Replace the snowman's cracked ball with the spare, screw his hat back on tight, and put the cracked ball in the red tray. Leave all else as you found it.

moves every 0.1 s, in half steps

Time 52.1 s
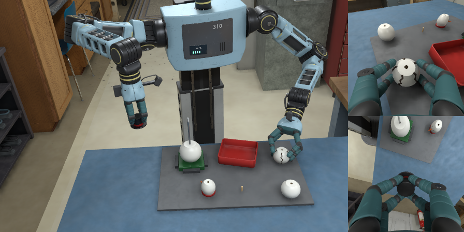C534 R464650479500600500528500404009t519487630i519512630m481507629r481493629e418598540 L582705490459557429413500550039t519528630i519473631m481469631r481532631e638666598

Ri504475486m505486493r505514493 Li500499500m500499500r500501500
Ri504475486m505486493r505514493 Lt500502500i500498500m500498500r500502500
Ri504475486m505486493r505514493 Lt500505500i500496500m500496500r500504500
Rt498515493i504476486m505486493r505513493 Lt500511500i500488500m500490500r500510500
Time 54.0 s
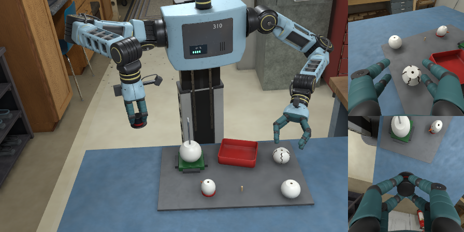C534 R464650479500600499528500404009t518487630i519512630m481507629r481493629e418598540 L586691487462557427411500546064t519540631i519460631m481460631r481541632e641661596

Ri504475486m505485492r505514493 L481494376500488500500
Ri504475486m505485493r505514493 L479510386498488501500
Ri504475486m505486493r505514493 L483520409497490499500
Ri504475486m505486493r505514493 L489520433497492499500
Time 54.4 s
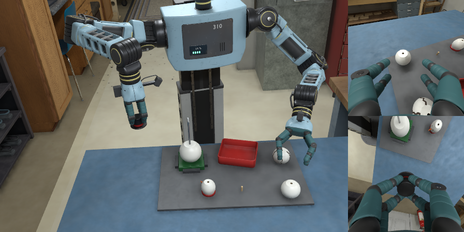C534 R464650478500600500528500404009t519487630i519512630m481507630r481493629e418598540 L584691466467557425408499540064t519540631i519460631m481460631r481541632e631670579

Ri504475486m505486493r505514493 L494514460
Rt498515493i504476486m505486493r505513493 L499508480
Ri504476486m505486493r505513493 L500504496500498500500
Ri504476486m505486493r505513493
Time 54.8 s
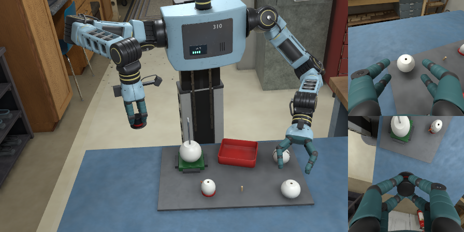C534 R464650479500600500528500404009t518487630i519512629m481507630r481493629e418598540 L583693461469557424408500538064t519540631i519460631m481460631r481541632e627671574

Ri504475486m505486493r505514493
Ri504475486m505486492r505514493
Rt499516493i504475486m505486492r505514493 L498504496
Ri504475486m505486493r505514493 L494514489
Ri504475486m505485493r505514493 L490528478
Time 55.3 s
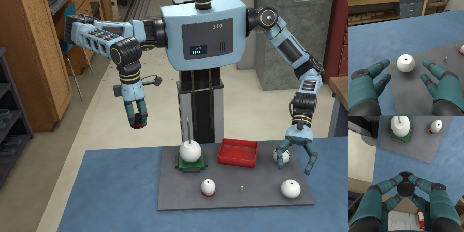C534 R464650479500600500528500404009t518487630i519512630m481507629r481493629e418598540 L583694460469557424407500538064t519540631i519460631m481460631r481541632e627671573

Ri504475486m505485493r505514493 L486540469
Ri504475486m505485493r505514493 L485544463e459514470
Ri504475486m505486493r505514493 L485540463
Ri505475486m505486493r505514493 L486532469
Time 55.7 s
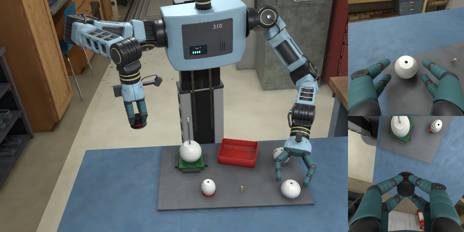C534 R464650479500600500528500404009t519487630i519512630m481507630r481493629e418598540 L580702454468557424408500538064t519540631i519460631m481460631r481541632e621673569

Rt498515493i505476486m505486493r505513493 L488522474
Ri505476486m505486493r505513493 L491514484
Ri505476486m505486493r505513493
Ri505476486m505486492r505513493
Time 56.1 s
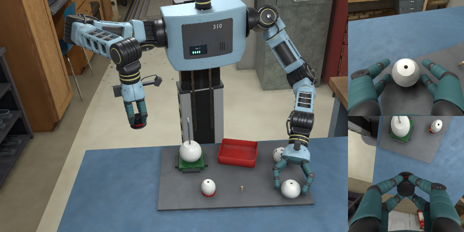C534 R464650479500600500528500404009t518487630i519512629m481507630r481493629e418598540 L578705450469557424408500538064t519540631i519460631m481460631r481541632e617673565

Ri505475486m505486492r505514493
Ri505475486m505486492r505514493 L501498502
Rt499516493i505475486m505486493r505514493
Ri504475486m505485493r505515493 Lt500488500i500512501m500512500r500489500
Ri504474485m505485492r505515492
Ri504474485m505485492r505515492 Li500506501r500489500
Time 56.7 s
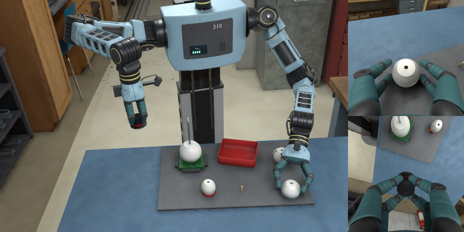C534 R464650479500600500528500404009t519487630i519512629m481507629r481493629e418598540 L579705450469557424407500538049t519532631i519467631m481467631r481535632e617673565

Ri505475486m505485493r505514493 Li500505500r500495500
Ri505475486m505486493r505514493 Lt500498499i500504499m500504499r500496499
Ri505475486m505486493r505514493 Lt500495499i500508498m500508498r500492498
Ri505475486m505486493r505514493 Lt500496499
Ri505475486m505486493r505514493
Ri505476486m505486493r505513493
Rt498515493i505476486m505486493r505513493 Lm500508499
Ri505476486m505486493r505513493
Ri505476486m505486493r505513493
Ri505475486m505486493r505514493 L501488502
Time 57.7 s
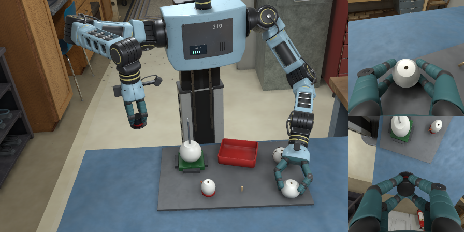C534 R464650479500600500528500404009t518487630i519512629m481507629r481493629e418598540 L579705450469557424407500538038t519527631i519473631m481469631r481531631e617673565

Rt499516493i505475486m505486493r505514493 L501468502
Ri505475486m505485493r505514493 L493442508500502500500
Ri505475486m505486493r505514493 L480418518500506500500
Ri505475486m505486493r505514493 L457408530500512500500
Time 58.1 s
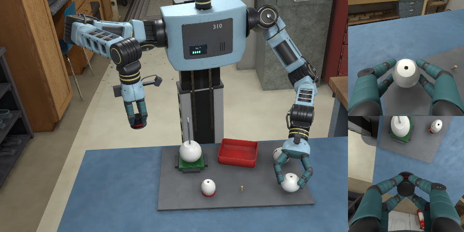C534 R464650479500600500528500404009t519487630i519512630m481507630r481493629e418598540 L577697451468557424408500539038t519527631i519473631m481469631r481531631e619672565

Ri505475486m505486493r505514493 L433412545500518500500
Ri505476486m505486493r505513493 L414422555500524500500
Rt498515493i505476486m505486493r505513493 L404430563500528500500
Ri505476486m505486493r505513493 L401432565500528500500
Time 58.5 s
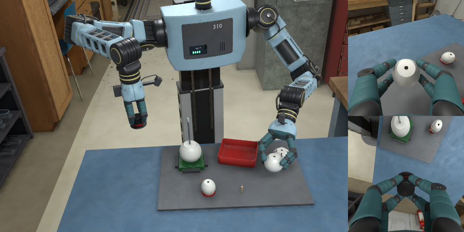C534 R464650479500600500528500404009t519487630i519512629m481507630r481493629e418598540 L564683459459557429413500550038t519527631i519473631m481469631r481531631e621670564

Ri505476486m505486493r505513493 L401432565500528500500e483498482
Ri505475486m505486492r505514493 L398432564500528500500
Rt499516493i505475486m505486492r505514493 L401432565501528502500
Ri505475486m505486492r505514493 L401432565501528502500
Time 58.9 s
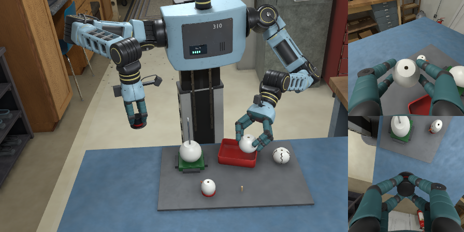C534 R464650479500600500528500404009t518487630i519512629m481507629r481493629e418598540 L546671469449557436422501563038t519527631i519473631m481469631r481531631e618670560

Ri505475486m505486493r505514493 L401432565500530500500
Ri505475486m505485493r505514493 L401432565500530500500
Ri505475486m505486493r505514493 L401434565500528500500
Ri505475486m505485493r505514493 L403438564501526502500e449484455
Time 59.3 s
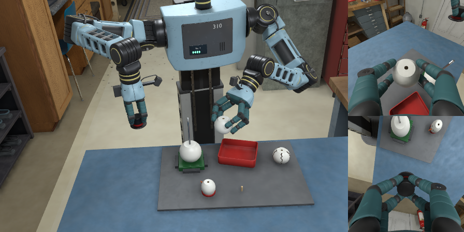C534 R464650479500600500528500404009t519487630i519512630m481507629r481493629e418598540 L528660480439557445434501575038t519527631i519473631m481469631r481531631e612667553

Ri505475486m505486493r505514493 L403448564500524500500e444488460
Ri505475486m505486493r505514493 L408464561500520500500e443492467
Ri505475486m505486493r505514493 L415484557500514500500e447498478
Ri505475486m505486493r505514493 L429500550
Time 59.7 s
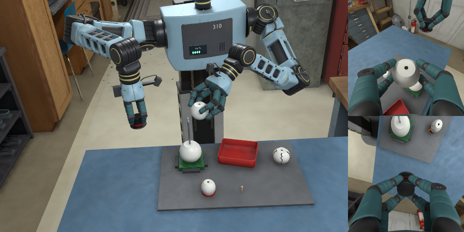C534 R464650479500600500528500404009t519487630i519512630m481507629r481493629e418598540 L511653490433558453443501582038t519527631i519473631m481469631r481531631e603665547

Ri505475486m505486493r505513493 L446508538
Ri505475486m505486493r505513493 L465508528
Ri505475486m505486493r505513493
Ri505475486m505486493r505513493
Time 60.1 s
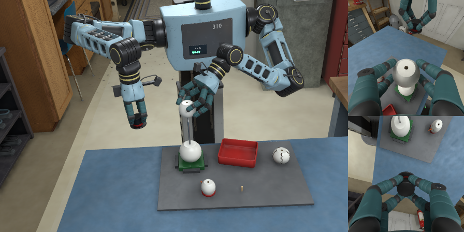C534 R464650479500600500528500404009t519487630i519512629m481507629r481493629e418598540 L503654495432557454444501583038t519527631i519473631m481469631r481531631e598666546

Ri505475486m505486493r505513493
Ri505475486m505486493r505514493
Ri505475486m505486493r505514493
Ri505475486m505486493r505514493
Ri505475486m505486493r505514493
Ri505475486m505486493r505513493 L504500503
Ri505475486m505486493r505513493
Ri505475486m505486493r505513493
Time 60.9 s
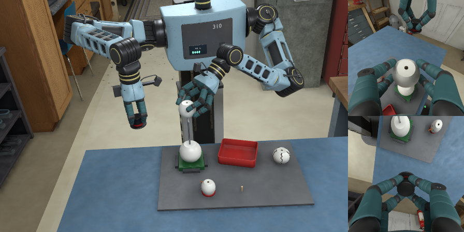C534 R464650479500600500528500404009t519487630i519512629m481507629r481493629e418598540 L503654495432557454444501583038t519527631i519473631m481469631r481531631e598666546

Ri505475486m505486493r505514493
Ri505475486m505486493r505514493
Ri505475486m505486493r505514493
Ri505475486m505486493r505513493
Ri505475486m505486493r505513493 L502504504
Ri505475486m505486493r505513493 L500512504
Ri505475486m505486493r506514493 L500516504
Ri505475486m505486493r506514493 L502514504
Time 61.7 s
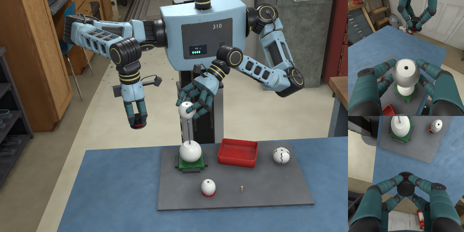C534 R464650479500600500528500404009t519487630i519512629m481507629r481493629e418598540 L503656495432557454444501583038t519527631i519473631m481469631r481531631e599667547

Ri505475486m505486493r506514493 L504512503
Ri505475486m506486493r506513494 L501510502
Ri505475486m506486493r506513494 L501506502
Ri505475486m506486493r506513493
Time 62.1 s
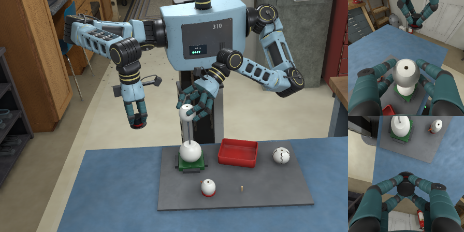C534 R464650479500600500528500404009t519487630i519512629m481507629r481493629e418598540 L503658495432557454444501583038t519527631i519473631m481469631r481531631e599668548

Ri505475486m506486493r506514493 L502500504
Ri505475486m506486493r506514493
Ri505475486m506486493r506513493
Ri505475486m506486493r506513493 L502502504
Ri505475486m506486493r506513493 L504514503
Ri505475486m506486493r506513493 L504532503
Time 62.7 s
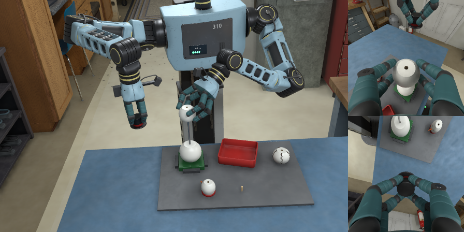C534 R464650479500600500528500404009t519487630i519512629m481507629r481493629e418598540 L503659495432557454444501583038t519527631i519473631m481469631r481531631e599668548

Ri505475486m506486493r506513494 L503552501
Ri505475486m506486493r506514494 L501568502e510528531
Ri505475486m506486493r506514493 L502576504e509530534
Ri505475486m506486493r506514493 L502578504e510528535
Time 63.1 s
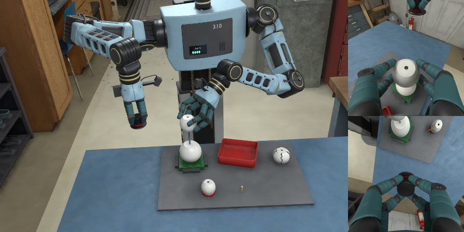C534 R464650479500600500528500404009t519487630i519512629m481507629r481493630e418598540 L503670495432557454444500583038t519527631i519473631m481469631r481531631e601672553

Ri505476486m506486493r506513493 L502572504e509522529
Rt498515493i505476486m506486493r506513493 L502562504e507516526
Ri505476486m506487493r506513493 L502548504e505512518
Ri505476486m506487493r506513493 L504532503e504508512
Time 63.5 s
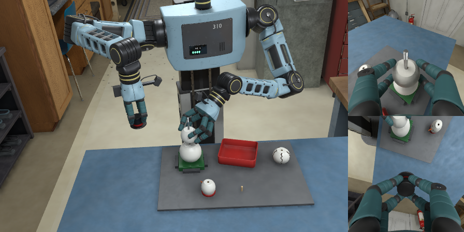C534 R464650479500600500528500404009t518487630i519512629m481507629r481493629e418598540 L503681495432557454444501583038t519527631i519473631m481469631r481531631e602676558

Ri505476486m506486493r506513493 L504518503
Rt499516493i505475486m506486492r506513493 L502508504
Ri505475486m506485492r506514493
Ri505475486m506485492r506514493
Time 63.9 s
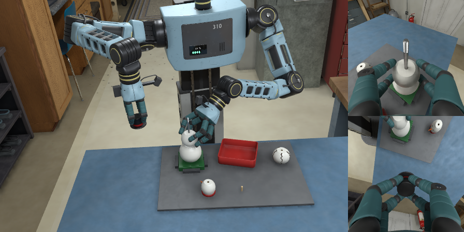C534 R464650479500600500528500404009t519487630i519512629m481507629r481493629e418598540 L503684495432557454444501583038t519527631i519473631m481469631r481531631e603676559

Ri505475486m506486493r506514493
Ri505475486m506486493r506514493 Lt500498500i500503500m500506499r500494499
Ri505475486m506486493r506514493 Lt500499500i500501500m500502500r500498500
Ri505475486m506486493r506513493 Lt500501500i500499500m500499500r500501500
Ri505475486m506486493r506513493 Lt500503500i500497500m500497500r500503500
Ri505475486m506486493r506513493 Lt500506500i500495500m500495500r500505500
Ri505475486m506486493r506514493 Lt500510500i500491500m500492500r500508500
Ri505475486m506486493r506514493 Lt500507500m500495500r500505500
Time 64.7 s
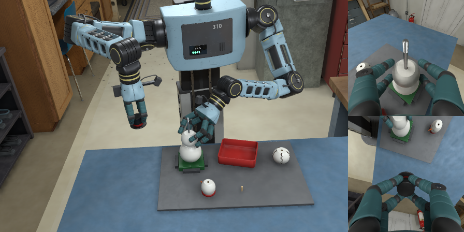C534 R464650479500600500528500404009t519487630i519512629m481507629r481493629e418598540 L503684495432557454444501583048t519533631i519468631m481465631r481536631e603676559

Ri505475486m506486493r506514493 Lm500498500r500501500
Ri505475486m506486493r506514493 Lm500501500
Ri505475486m506486493r506514493
Ri505475486m506486493r506514493 L505496504
Ri505475486m506486493r506514493 L515488510
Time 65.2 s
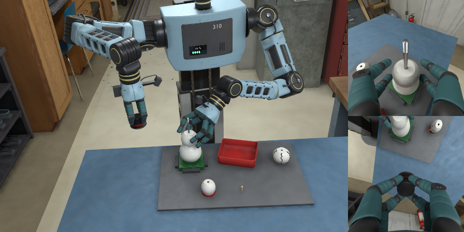C534 R464650479500600500528500404009t519487630i519512629m481507629r481493629e418598540 L503684495432557454444501583057t519537631i519463631m481463631r481537631e603676559

Ri505475486m506486493r506514493 L527478517
Ri505475486m506486493r506514493 L547466524
Ri505475486m506486493r506514493 L564464522500498500500
Ri505475486m506486493r506514493 L579482494502494499500
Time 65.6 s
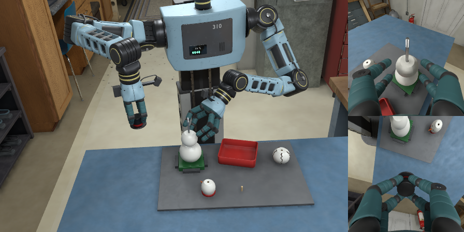C534 R464650479500600500528500404009t519487630i519512629m481507629r481493629e418598540 L510679499432557454444501583058t519537631i519463631m481463631r481537631e609675561

Ri505475486m506486493r506514493 L581508461504492498500
Ri505475486m506486493r506514493 L570530428503488496500
Ri505475486m506486493r506514493 L556540411503486496500
Ri505475486m506486493r506514493 L535546401503486496500e481496481
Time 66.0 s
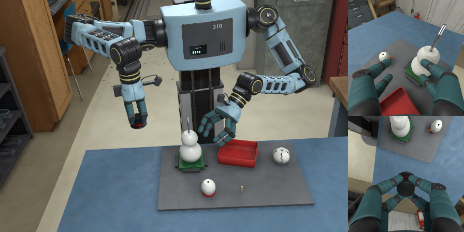C534 R464650479500600500528500404009t519487630i519512629m481507629r481493629e418598540 L523683489436559451439500579058t519537631i519463631m481463631r481537631e615672561

Ri505475486m506486493r506514493 L517546397503486496500
Ri505475486m506486493r506514493 L503540405501486497500
Ri505475486m506486493r506514493 L494534417501488497500
Ri505475486m506486493r506514493 L494524438501490497500
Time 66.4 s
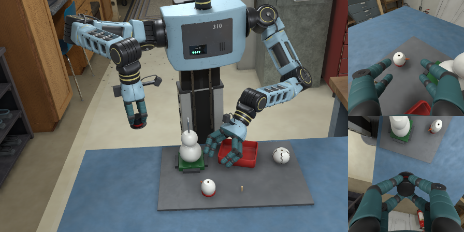C534 R464650479500600500528500404009t519487630i519512629m481507629r481493629e418598540 L525690471441561447433499575058t519537631i519463631m481463631r481537631e608671556

Ri505475486m506486493r506514493 L492518456499492498500
Ri505475486m506486493r506514493 L497508477
Ri505475486m506486493r506514493
Ri505475486m506486493r506514493
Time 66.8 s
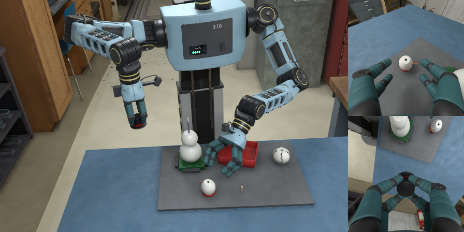C534 R464650479500600500528500404009t519487630i519512629m481507629r481493629e418598540 L524693465443562446431500572058t519537631i519463631m481463631r481537631e605671553

Ri505475486m506486493r506514493
Ri505475486m506486493r506514493
Ri505475486m506486493r506514493 L500502500t500497500i500503500m500504500r500496500
Ri505475486m506486493r506514493 L495510496t500496500i500506500m500506500r500495500
Ri505475486m506486493r506514493 L487522489t500497500i500503500m500503500r500497500
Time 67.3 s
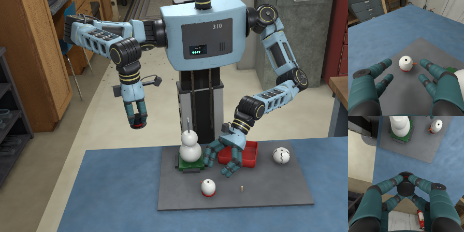C534 R464650479500600500528500404009t519487630i519512629m481507629r481493629e418598540 L523693465443561445431500572054t519535631i519465631m481465631r481535631e604671553

Ri505475486m506486493r506514493 L479536482t500496500i500506500m500505500r500495500
Ri505475486m506486493r506514493 L473546476t500500501i500499500m500499500r500499500
Ri505475486m506486493r506514493 L471544475t500501500i500499500m500499500
Ri505475486m506486493r506514493 L473538476t500501500i500498500r500501500
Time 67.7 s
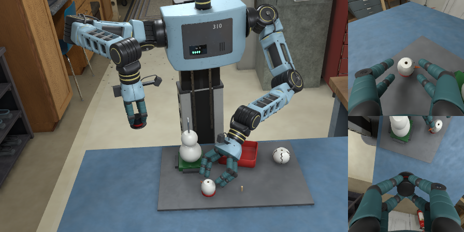C534 R464650479500600500528500404009t519487630i519512629m481507629r481493629e418598540 L519701460443561446431500572050t519533631i519467631m481467631r481532631e598671550

Ri505475486m506486493r506514493 L479530482m500499500
Ri505475486m506486493r506514493 L483520486
Ri505475486m506486493r506514493 L492510493
Ri505475486m506486493r506514493
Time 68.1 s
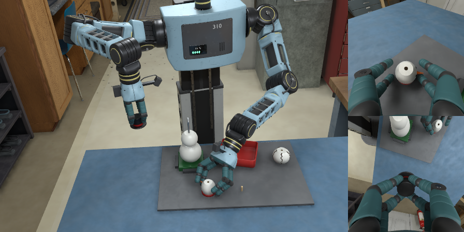C534 R464650479500600500528500404009t519487630i519512629m481507629r481493629e418598540 L515705457443561445431500572051t519533631i519467631m481467631r481533631e593670549

Ri505475486m506486493r506514493 L501500502
Ri505475486m506486493r506514493
Ri505475486m506486493r506514493
Ri505475486m506486493r506514493 Lt500495500i500506500m500505500r500495500
Ri505475486m506486493r506514493 Li500510500
Ri505475486m506486493r506514493 Lt500495500i500505500m500505500r500495500
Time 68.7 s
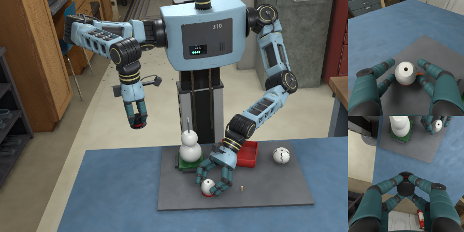C534 R464650479500600500528500404009t519487630i519512629m481507629r481493629e418598540 L515705457443561445431500572041t519529631i519472631m481470631r481529631e593670549

Ri505475486m506486493r506514493 Lt500495500i500505500m500505500r500494500
Ri505475486m506486493r506514493 Lt500495500i500503500m500505500r500495500
Ri505475486m506486493r506514493 Lt500499500i500502500m500502500r500497500
Ri505475486m506486493r506514493 Lt500497499i500506499m500507498r500492498
Ri505475486m506486493r506514493 Li500506499m500508498
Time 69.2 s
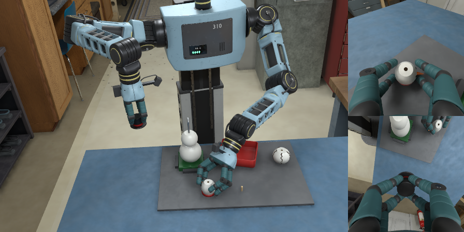C534 R464650479500600500528500404009t519487630i519512629m481507629r481493629e418598540 L515705457443561445431500572032t519525631i519477631m481472631r481527632e593670549

Ri505475486m506486493r506514493
Ri505475486m506486493r506514493 Li500503499r500492498
Ri505475486m506486493r506514493
Ri505475486m506486493r506514493
